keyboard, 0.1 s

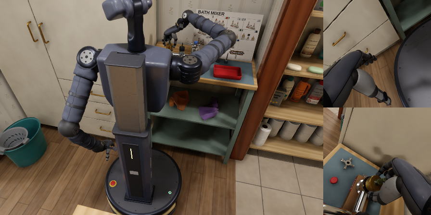R 61 699 1348, 1 100 0, -95 1 30, 29, tips 16 17 125, 15 77 125, 6 45 63, -10 43 56, -22 42 51. L -334 1264 901, 0 100 0, -16 0 -99, 96, tips 15 12 123, 21 -106 124, 4 -106 125, -13 -107 122, -28 -104 102. Base. Camera 1673, 1 68 73, 100 -1 0

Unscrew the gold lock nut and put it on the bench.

R> e9 x1
